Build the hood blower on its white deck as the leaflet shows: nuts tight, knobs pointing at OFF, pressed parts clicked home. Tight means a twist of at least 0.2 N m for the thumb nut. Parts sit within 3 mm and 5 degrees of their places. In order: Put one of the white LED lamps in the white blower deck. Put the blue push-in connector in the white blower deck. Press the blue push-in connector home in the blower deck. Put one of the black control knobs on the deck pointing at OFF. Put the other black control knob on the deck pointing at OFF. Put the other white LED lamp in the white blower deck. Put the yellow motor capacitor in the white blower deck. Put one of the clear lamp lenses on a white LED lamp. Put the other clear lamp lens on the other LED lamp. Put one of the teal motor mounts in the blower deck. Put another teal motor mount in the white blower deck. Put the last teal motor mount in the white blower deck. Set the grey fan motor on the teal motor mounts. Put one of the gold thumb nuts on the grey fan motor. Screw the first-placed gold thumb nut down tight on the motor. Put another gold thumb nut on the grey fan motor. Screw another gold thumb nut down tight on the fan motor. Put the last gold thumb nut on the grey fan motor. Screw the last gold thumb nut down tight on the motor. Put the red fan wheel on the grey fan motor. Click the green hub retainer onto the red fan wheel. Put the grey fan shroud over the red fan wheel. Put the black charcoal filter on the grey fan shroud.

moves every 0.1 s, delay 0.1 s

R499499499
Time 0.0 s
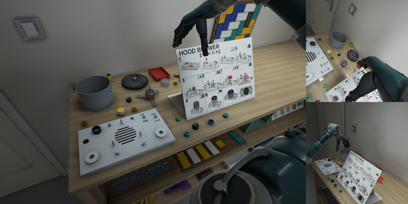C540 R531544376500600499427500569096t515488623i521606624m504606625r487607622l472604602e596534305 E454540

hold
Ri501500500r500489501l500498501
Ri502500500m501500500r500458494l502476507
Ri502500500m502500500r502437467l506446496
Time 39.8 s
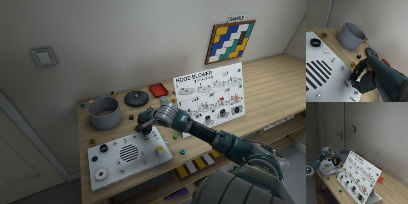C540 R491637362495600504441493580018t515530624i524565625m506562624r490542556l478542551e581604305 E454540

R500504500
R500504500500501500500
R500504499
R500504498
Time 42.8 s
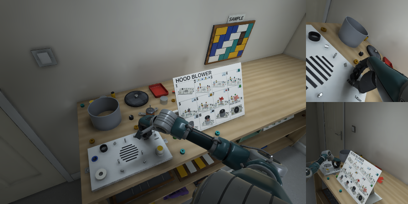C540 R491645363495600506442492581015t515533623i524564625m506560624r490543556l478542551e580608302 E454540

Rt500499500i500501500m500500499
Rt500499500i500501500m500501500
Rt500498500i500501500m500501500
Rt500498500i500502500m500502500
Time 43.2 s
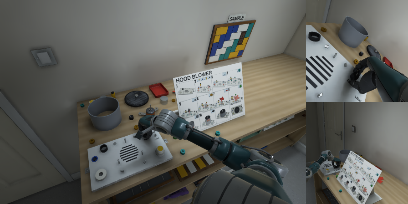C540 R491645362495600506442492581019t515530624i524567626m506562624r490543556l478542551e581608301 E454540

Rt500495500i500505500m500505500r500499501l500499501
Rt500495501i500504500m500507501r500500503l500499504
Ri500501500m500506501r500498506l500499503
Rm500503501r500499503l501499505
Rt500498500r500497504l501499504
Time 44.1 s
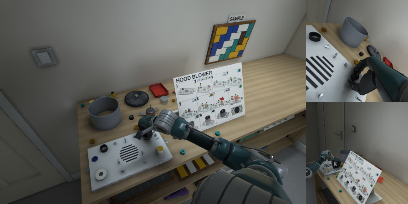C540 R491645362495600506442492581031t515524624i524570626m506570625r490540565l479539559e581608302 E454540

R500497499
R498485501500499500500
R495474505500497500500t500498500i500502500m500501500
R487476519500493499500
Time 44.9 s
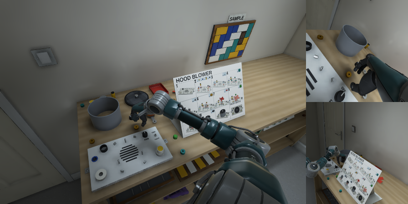C540 R481636377496600503429495570034t515522624i524571626m506571625r490540566l479539559e573602315 E454540

R477501535500488499500
R480501530500490500500
R484501524500492500500
R488501517501495500500
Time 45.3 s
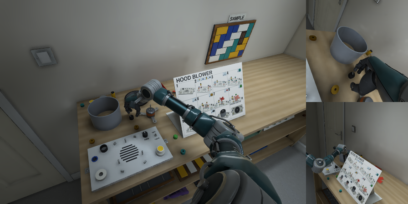C540 R472637392496600502419496558034t515522624i524571626m506572625r490540566l479539559e559601325 E454540

R491501512501497500500
R495500506501498500500
hold
hold
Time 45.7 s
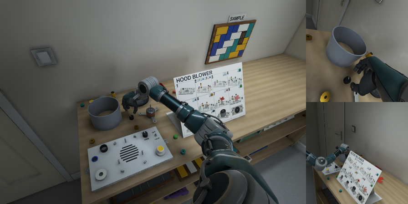C540 R469637397497600502416496554034t515522624i524571626m506572625r490540566l479539559e551601328 E454540

hold
hold
R500509497
R501519495
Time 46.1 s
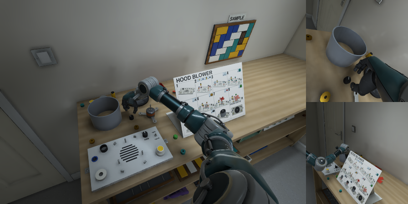C540 R469637397497600503416496554034t515522624i524571626m506572625r490540566l479539559e551602328 E454540

R501522495
R500517497500500500500
R500513498
R500509498
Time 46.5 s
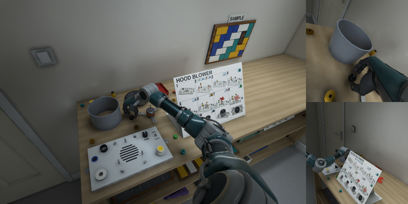C540 R469646395497600502416496554034t515522624i524571626m506572625r490540566l479539559e551604326 E454540

R500504498
hold
R500499499
Rt500506500i500494500m500494500
Rt500511500i500488500m500489500
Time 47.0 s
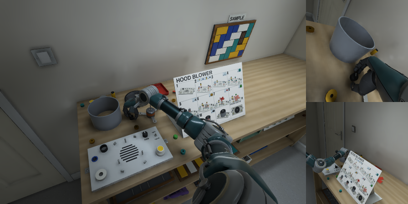C540 R469648395497600502416496554034t515522624i524571626m506572625r490540566l479539559e551605325 E454540

Rt500502500i500498500m500499500
Rt501507499i499496499m500497499r500500499
Rt502513496i498494497m500496497r500500497l500500497
Rt502518495i498490497m499491497l501500497
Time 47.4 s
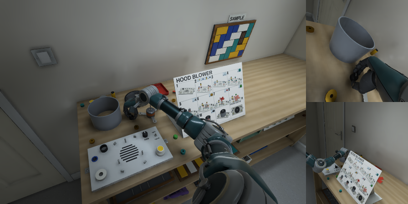C540 R469648395497600502416496554021t515529624i524565626m506565625r490540566l479539559e551605326 E454540

Rr500500497
Rr500500497l501501498
Ri499490497m500495498l500500498
Rt501510497i499493498m501497499r500500497l500500498
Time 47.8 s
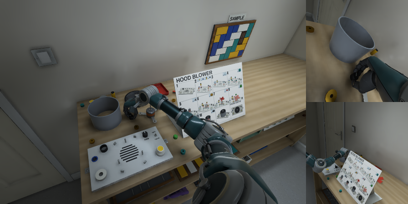C540 R469648395497600502416496554018t515531624i523565625m506563624r490540562l479540555e551605325 E454540

Rr500500497l500500498
R501491497500502500500l500501498
R503476495500505500500r500501498l500501498
R509467490501509500500
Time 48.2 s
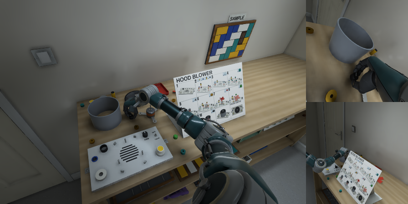C540 R470647395497600502417496555018t515530624i524565625m507563624r490540559l479540553e552605325 E454540

R516469483501514500500r500501498l500501499
R521476477500517500500t501513497i499492498m499496499r500501499l500501499
R523483475500518500500t501514496i499491498m499495498
R524490475500518500500t501515496r500501499
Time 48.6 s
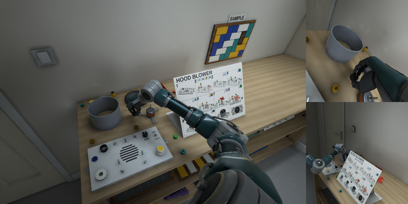C540 R477634388497600504431495572018t515531624i524565625m506563625r490541557l478541551e561601324 E454540

R524494475500517499500i499489497m500493497r499501499
R525497474500517499500m500493498r499501499
R525500474500518499500
R525503474500518499500
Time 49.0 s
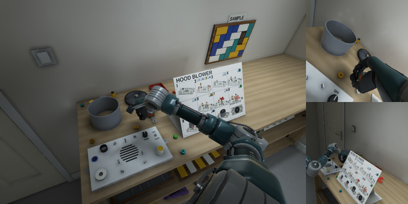C540 R486631380498600505449495586017t514531624i525564625m506563624r490542556l478541551e572599318 E454540

R525505474500518500500
R525507474500516499500t503516495m500495498r500501500
R523509476499514499500
R519510481499512499500
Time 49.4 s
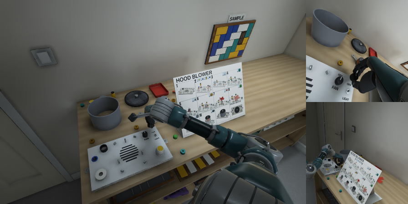C540 R498634368500600506474494596017t514531624i525564625m506562625r490542556l478542551e579602310 E454540

R514509485500509499500
R509505490500505499500t502513496i498491497m500496498
R504502495t502510498i498492498m500497499
hold
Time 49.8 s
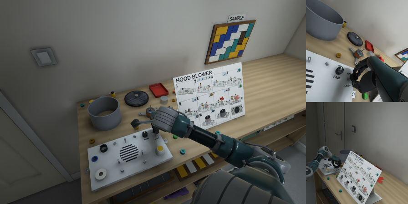C540 R503636363501600506485495599017t514531624i525564625m506563625r490543556l478542551e582605303 E454540

Rt503510497
Rt503511497
R499501498500502499500
R498503498499507498500
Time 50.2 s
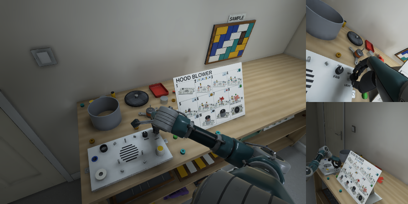C540 R503637363501600505485495599018t515531624i524564626m506563625r490543556l478542551e582605303 E454540

R498504499499508498500
R499504499
R500504499
hold
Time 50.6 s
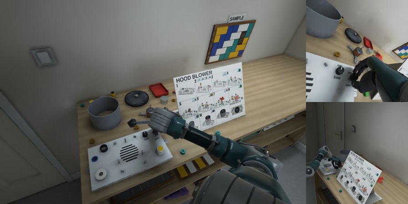C540 R503639363504600504493496600018t515531624i524565626m506563625r490543556l478542551e579607305 E454540

hold
hold
R499499498502499500500
R499499496506498499500
R499501496507498499500
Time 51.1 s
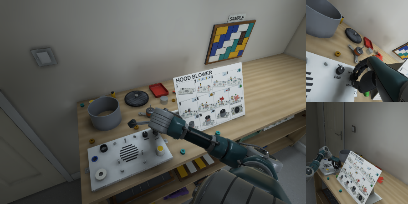C540 R503639363504600505492495600018t515531624i524565626m506563625r490543556l478542551e579607304 E454540

R500503497
R500504499
R500505499
R500505499
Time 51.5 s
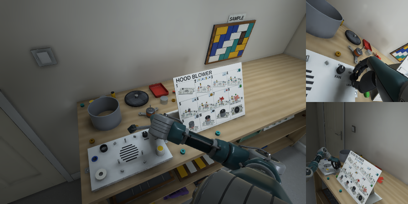C540 R503640363505599511490489599018t515531624i524565626m506563625r490543556l478542551e580608303 E454540

R500505499
R500505499
R500505498
R499503498
